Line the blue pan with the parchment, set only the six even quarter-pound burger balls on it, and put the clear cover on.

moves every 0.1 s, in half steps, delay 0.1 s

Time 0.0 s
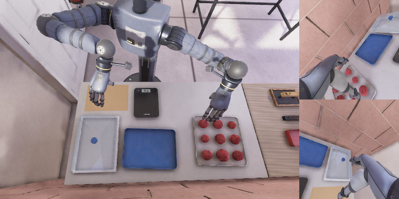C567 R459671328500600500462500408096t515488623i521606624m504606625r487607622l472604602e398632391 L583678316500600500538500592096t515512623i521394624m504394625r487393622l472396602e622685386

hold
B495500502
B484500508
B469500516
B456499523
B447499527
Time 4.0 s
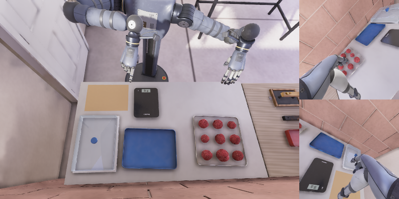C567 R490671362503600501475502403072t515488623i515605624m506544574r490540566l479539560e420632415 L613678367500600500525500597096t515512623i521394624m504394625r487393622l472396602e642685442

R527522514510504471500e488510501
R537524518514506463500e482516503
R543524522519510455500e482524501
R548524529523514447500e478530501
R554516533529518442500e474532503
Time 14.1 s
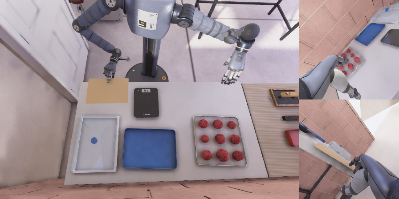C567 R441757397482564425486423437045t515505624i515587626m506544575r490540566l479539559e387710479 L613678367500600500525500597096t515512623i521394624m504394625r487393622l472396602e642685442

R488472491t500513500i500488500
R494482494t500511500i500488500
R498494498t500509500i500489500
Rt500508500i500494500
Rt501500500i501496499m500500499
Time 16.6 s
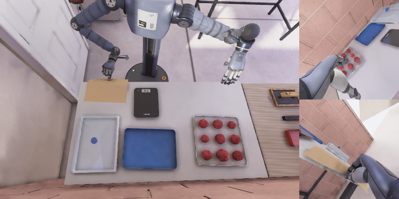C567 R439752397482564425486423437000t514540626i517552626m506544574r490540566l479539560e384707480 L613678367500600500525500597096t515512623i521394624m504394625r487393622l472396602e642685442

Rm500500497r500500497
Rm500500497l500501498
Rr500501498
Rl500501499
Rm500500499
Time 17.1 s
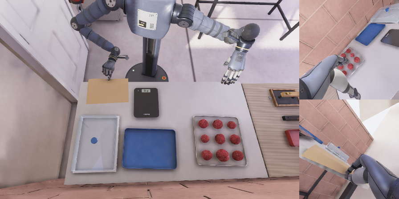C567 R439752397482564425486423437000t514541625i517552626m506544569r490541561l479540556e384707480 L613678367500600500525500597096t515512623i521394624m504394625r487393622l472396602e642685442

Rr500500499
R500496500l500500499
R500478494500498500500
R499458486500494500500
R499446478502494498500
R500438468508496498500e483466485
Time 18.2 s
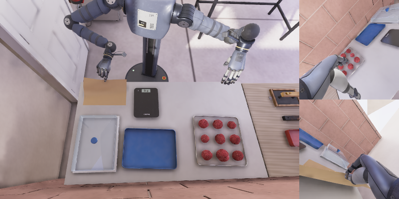C567 R439726379486577438483437424000t514541625i517552626m506544568r490541561l478540555e380696470 L613678367500600500525500597096t515512623i521394624m504394625r487393622l472396602e642685442

R504414430520500495500e506458426
R504414432518498497500e508454430
R502412434516498497500e512452435
R502412436514498497500e514452439
R504412434514498497500
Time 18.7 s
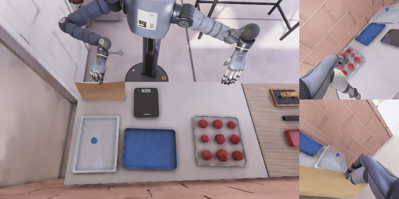C567 R440703361489587453482452414000t514541625i517552626m506544568r490541561l478540555e382685451 L613677367500600500525500597096t515512623i521394624m504394625r487393622l472396602e642685442

R508416430514496497500
R514422425514498495500
R525432419514502497500
R533442414510506499500
R541454410504514498500e579460416
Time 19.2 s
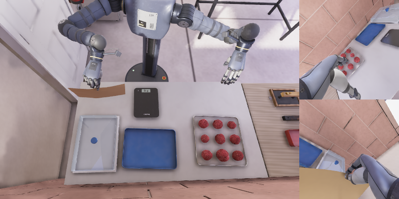C567 R444682341492593465481464408000t514541625i517552626m506544568r490541561l478540555e391673432 L613677367500600500525500597096t515512623i521394624m504394625r487393622l472396602e642685442

R547466409500522500500e591464419
R553480409498526500500e601466424
R559492409498526500500
R559496413498522502500
R555498421498520502500
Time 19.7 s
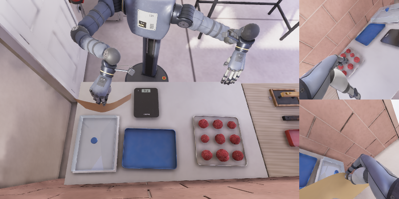C567 R459675314486594470462466414000t514541625i517552626m506544568r490541561l478540555e423662407 L613678367500600500525500597096t515512623i521394624m504394625r487393622l472396602e642685442

R539500440498516500500
R526502459498512500500
R509502480
R500502494
hold
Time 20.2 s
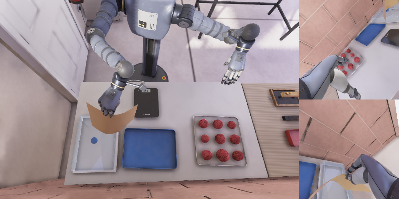C567 R466675304483594471454466418000t514541625i517552626m506544568r490541561l478540555e439659403 L613678367500600500525500597096t515512623i521394624m504394625r487393622l472396602e642685442

R498502500498500500500
R500500500
hold
hold
hold
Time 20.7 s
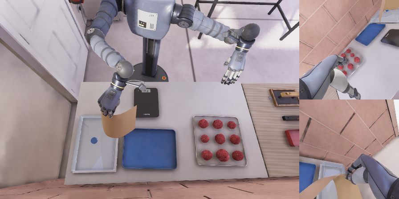C567 R466675304483594470454465418000t514541625i517552626m506544568r490541561l478540555e439659403 L613678367500600500525500597096t515512623i521394624m504394625r487393622l472396602e642685442

hold
hold
hold
hold
hold
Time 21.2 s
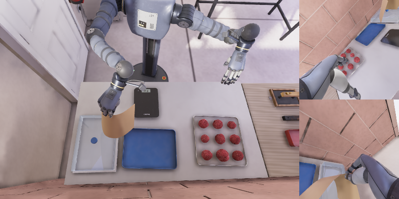C567 R466675304483594470454465418000t514541625i517552626m506544568r490541561l478540555e439659403 L613678367500600500525500597096t515512623i521394624m504394625r487393622l472396602e642685442

hold
hold
hold
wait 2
B507500508
B520500523
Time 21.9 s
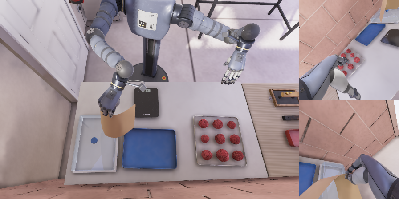C567 R466675304483594470455465418000t514541625i517552626m506544568r490541561l478540555e439659403 L613678367500600500525500597096t515512623i521394624m504394625r487393622l472396602e642685442

R504502496 L502502496 B535501539
R505508488 B547502550
R505510486 L503506490 B553502557
L502502496 B553502557
B546502551
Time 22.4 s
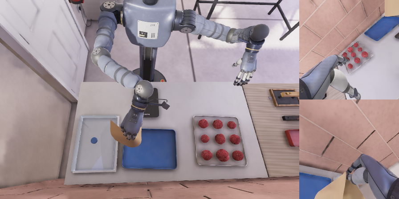C567 R496676276489594468470466411000t514540625i517552626m506544568r490541561l478540555e450659373 L630678365500600500507500600096t515512623i521394624m504394625r487393622l472396602e644685444

B535501540
R499492510 L500496508 B519500522
R493492510t502507498 L496496506
hold
R492494508
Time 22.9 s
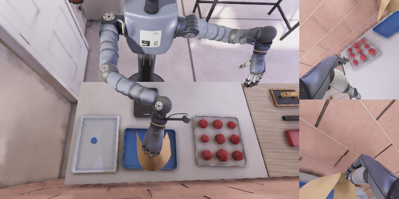C567 R514675263492594467479466409000t513540625i517552626m506544568r490541561l478540555e461659351 L639678364500600500498500600096t515512623i521394624m504394625r487393622l472396602e646685444

hold
hold
hold
hold
hold
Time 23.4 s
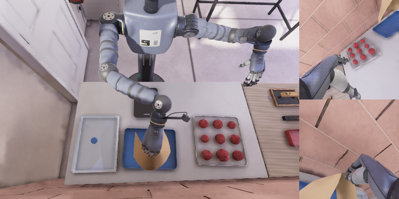C567 R515675263492594466479466409000t513540625i517552626m506544568r490541561l478540555e461659351 L639678365500600500497500600096t515512623i521394624m504394625r487393622l472396602e646685444

hold
hold
hold
hold
hold
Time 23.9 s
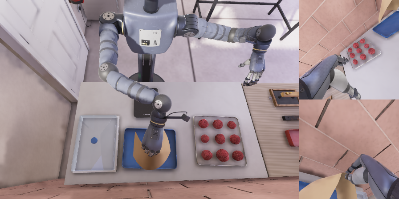C567 R515675263492594466479465409000t513540625i517552626m506544568r490541561l478540555e461659351 L639678365500600500497500600096t515512623i521394624m504394625r487393622l472396602e646685445

hold
hold
hold
hold
R502524502496502504500
R504550504490504507500
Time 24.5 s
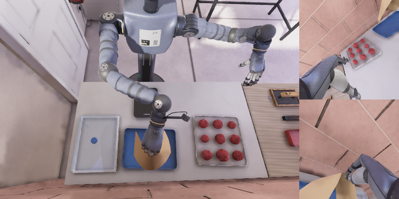C567 R515677264491593465479464409000t513540625i517552626m506544568r490541561l478540555e461660351 L639678365500600500497500600096t515512623i521394624m504394625r487393622l472396602e646685444

R506572506485508509500
R506580506483508509500
R506576504488506507500
R502564506
R501548526498500500500e482522501
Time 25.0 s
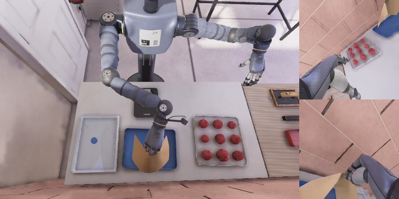C567 R516694264483588456477453415000t514540625i517552626m506544568r490541561l478540555e461670351 L639678365500600500497500600096t515512623i521394624m504394625r487393622l472396602e646685444

R499536548
R496530562500498498500
R498528568
R498532568500498498500
R500536566
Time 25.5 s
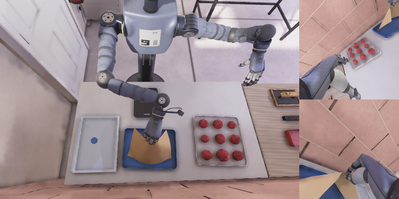C567 R516704279484588455477452415000t514540625i517552626m506544568r490541561l478540555e454677351 L638677365500600500497500600096t515512623i521394624m504394625r487393622l472396602e646685444

R500544562502498500500e478526507
R501548558502498498500e484526507
R499552546e490528507
R498556532500498500500
R499556516500498500500
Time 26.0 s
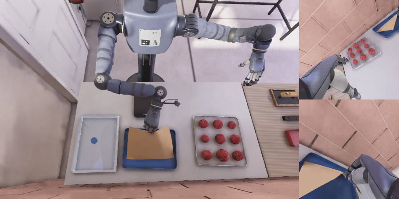C567 R516717294486588455478453415000t514540625i517552626m506544568r490541561l478540555e448685353 L639678365500600500497500600096t515512623i521394624m504394625r487393622l472396602e646685444

R500558504500498498500
R498558500
R498558500
R498558500500498498500e502522508
R500556500e502518508
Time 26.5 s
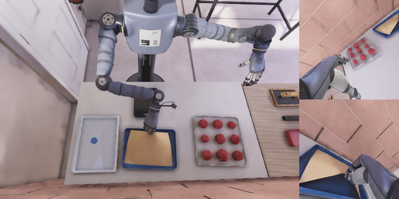C567 R516733295488588455479453414000t514540625i517552626m506544568r490541561l478540555e448694356 L639677365500600500497500600096t515512623i521394624m504394625r487393622l472396602e646685444

R498548500
R500540502
R500524502
hold
hold
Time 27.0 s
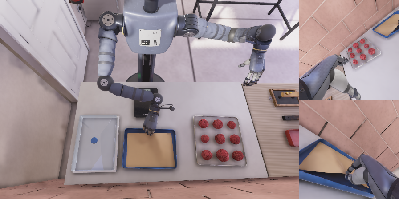C567 R516743295489588454479453414000t514540625i517552626m506544568r490541561l478540555e448699358 L639678365500600500497500600096t515512623i521394624m504394625r487393622l472396602e646685445

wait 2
R499494510
R499492522t502502499i500500499m500500501r500500501l501500501
R501490526t502493500i499508500m500500504r500500502l501499503
R499490526t501488500i498514500m500500506r500498503
R499488522502498500500t501487500i498513500r500499503l500499503
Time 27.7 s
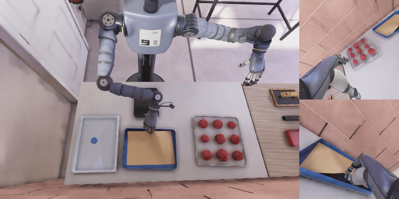C567 R516741299489588454479453414000t514539625i517554625m506544570r490541562l479540556e447699359 L639678365500600500497500600096t515512623i521394624m504394625r487393622l472396602e646685445

R499486516504496500500t500498500i499502500
R500476506510494499500t500495500i499505500r500500502l500500502e484478491
R498468498516490497500t500488500i500513500r500501502
R499460490522484497500t500480500i500520500
R499454488526482497500
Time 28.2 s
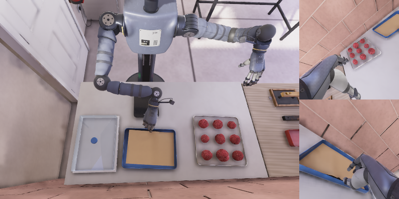C567 R516736302492591460483459410016t515525625i515569626m506544574r490540566l479539560e444696357 L639678365500600500497500600096t515512623i521394624m504394625r487393622l472396602e646685444

R499452488526482497500
R499458490524484497500
R498468492518488497500
R498478494510492497500
R500488498504496498500
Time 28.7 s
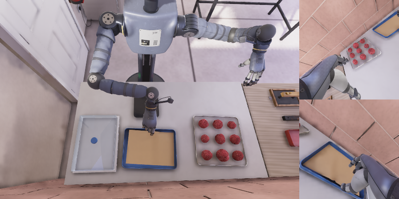C567 R516725300499598480497480402039t515510625i515584626m506544574r490540566l479539560e438688355 L639677365500600500497500600096t515512623i521394624m504394625r487393622l472396602e646685444

R500496500502500500500
R500500500
hold
R496500502
R479494509500494500500e472492504
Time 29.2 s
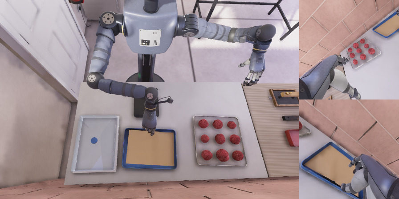C567 R516724300500598483498483402039t515510625i515584626m506544574r490540566l479539560e438687355 L639678365500600500497500600096t515512623i521394624m504394625r487393622l472396602e646685444

R459488516498490500500e443488511
R435480522498484498500
R418476529498480498500
R408472533498478500500
R406472535498476500500
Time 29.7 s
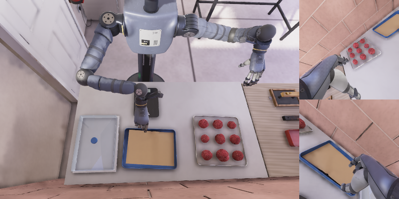C567 R503720304502598481509481402039t515510625i515584626m506544574r490540566l479539560e421685360 L639678365500600500497500600096t515512623i521394624m504394625r487393622l472396602e646685445

R408472535498476498500e388472568
R408474537498476498500e396464576
R406472535498476500500
R406470535498476500500
R408472535498476498500
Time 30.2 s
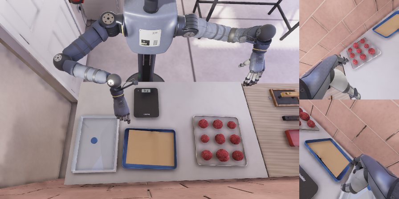C567 R478713314507598480530478407039t515510625i515584626m506544574r490540566l479539560e392677379 L639678365500600500497500600096t515512623i521394624m504394625r487393622l472396602e646685444

R408472535498476498500
R406472535498476500500
R406472533500476500500
R406472533500476500500
R408472533498476498500
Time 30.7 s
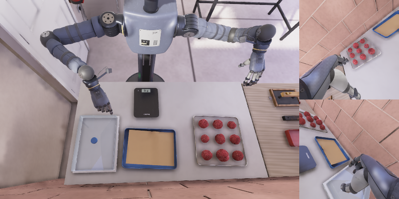C567 R453705324513597480550476417039t515510625i515584626m506544574r490540566l479539560e375668408 L638677365500600500497500600096t515512623i521394624m504394625r487393622l472396602e646685444

R414474533498478498500
R422476530498480500500
R441482523498482500500
R461490514500488500500
R482496507502494500500
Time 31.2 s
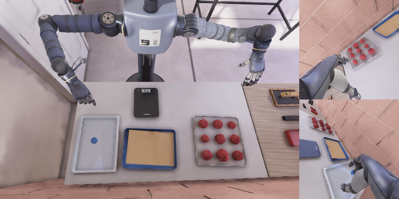C567 R431698332517596480565474428039t515510625i515584626m506544574r490540566l479539560e371662428 L638677365500600500497500600096t515512623i521394624m504394625r487393622l472396602e646685444

hold
hold
hold
B501500497
B502500488
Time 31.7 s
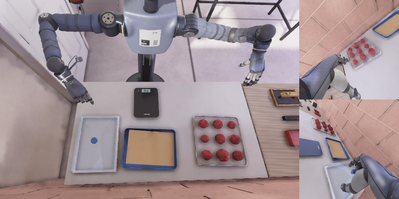C567 R429697333518597481566474430039t515510625i515584626m506544574r490540566l479539560e371662430 L639677365500600500497500600096t515512623i521394624m504394625r487393622l472396602e646685444

B504500475
R498500500 L498500498 B506500461
R496500500 L496500496 B509500450
B510499442
R496502500 B511499435
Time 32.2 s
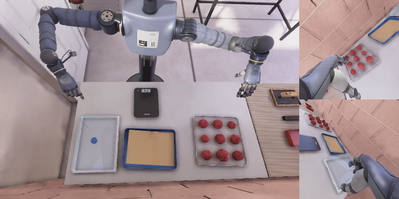C567 R413697342515597479556474422039t515510625i515584626m506544574r490540566l479539560e370662443 L625678345500600500511500599096t515512623i521394624m504394625r487393622l472396602e644685426

L498500500 B512499430
B512499427
L498498500 B512499426
B512499428
B511499433
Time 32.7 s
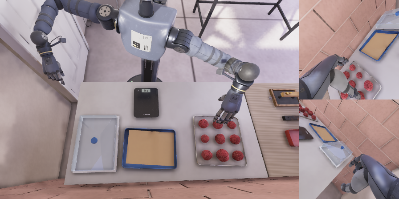C567 R386697366509597476533474409039t515510625i515584626m506544574r490540566l479539560e372662474 L591677311500600500537500593096t515512623i521394624m504394625r487393622l472396602e632685385

B510499440
B508499449
R502498500 L504500502 B507499459
B504500471
R502498498 B502500484
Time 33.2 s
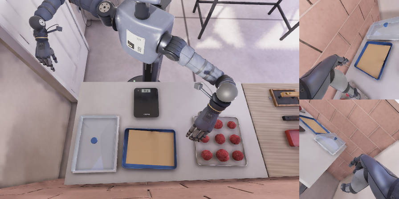C567 R370697387504597474514474404039t515510625i515584626m506544574r490540566l479539560e380662499 L560677292500600500555500583096t515512623i521394624m504394625r487393622l472396602e612685353

L504500502
hold
R502500500
hold
hold
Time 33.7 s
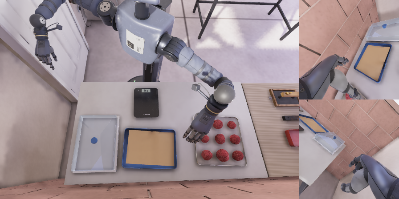C567 R370697388504597474513474404039t515510625i515584626m506544574r490540566l479539560e380662500 L560678292500600500556500583096t515512623i521394624m504394625r487393622l472396602e612685352

hold
hold
hold
L515514491500494500500t500492501i500508501m500508500r500508500l500506503
L529530482500488500500t500489501i500512501m500512500r500512500l500509505
L544548470500482500500i500512501m500512500r500512500
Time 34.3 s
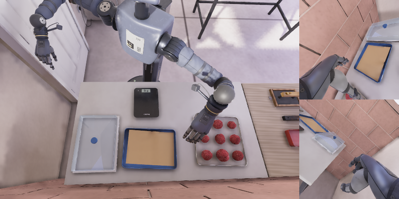C567 R370697388504597474513474404039t515510625i515584626m506544574r490540566l479539560e380662500 L560678291500600500555500584096t515510624i521397625m504396625r487395622l472397603e611686352

L556560463500478500500t500495500i500504500m500505500r500505500l500506503
L562566459500474500500m500501500r500504500
L565568458500474500500t500492501i500503500m500502500r500502500
L565568458500474500500t500498500i500502500
L563568457500474498500t500495500e501518522
